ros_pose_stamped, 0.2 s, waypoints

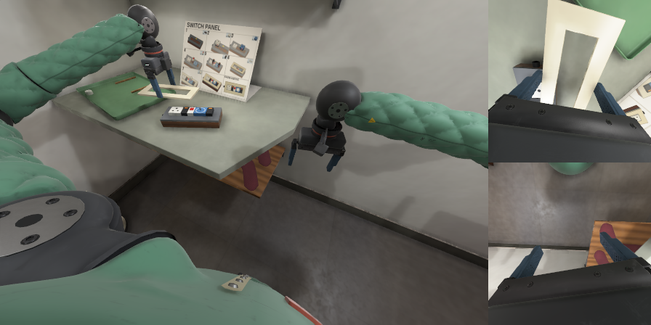R 530 -13 807, -2 -1 -100, -21 98 0, 110. L 621 614 898, 1 1 -100, 97 23 1, 99. Base. Camera 131 37 1196, 61 28 -74, 41 -91 0
right_pose: {position: {x: 0.5304, y: -0.0127, z: 0.8066}, orientation: {x: 0.106, y: -0.994, z: 0.002, w: 0.009}}
right_gripper: {position: 0.1100}
left_pose: {position: {x: 0.6205, y: 0.6139, z: 0.8977}, orientation: {x: -0.622, y: -0.783, z: -0.005, w: 0.001}}
left_gripper: {position: 0.0989}
base: {forward: 0.0000, left: 0.0000, turn_left: 0.000}

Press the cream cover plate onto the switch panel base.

right_pose: {position: {x: 0.5307, y: -0.0125, z: 0.8066}, orientation: {x: 0.102, y: -0.995, z: 0.004, w: 0.007}}
left_pose: {position: {x: 0.6047, y: 0.5518, z: 0.8977}, orientation: {x: -0.591, y: -0.807, z: 0.001, w: -0.001}}
left_gripper: {position: 0.0890}
base: {forward: -0.0001, left: 0.0000, turn_left: 0.001}
